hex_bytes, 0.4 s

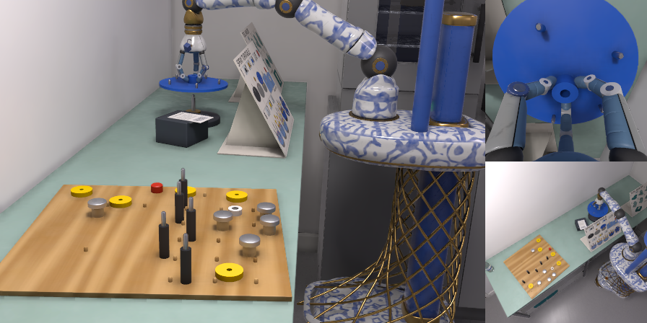R -160 377 2025, -1 100 0, -79 0 61, 31, tips 0 -24 146, 20 11 146, -20 12 146. Base. Camera 530, 1 32 95, 100 -2 0

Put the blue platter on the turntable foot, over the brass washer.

82D7DD8FC800800800E2D800800800800800800800800800800800800
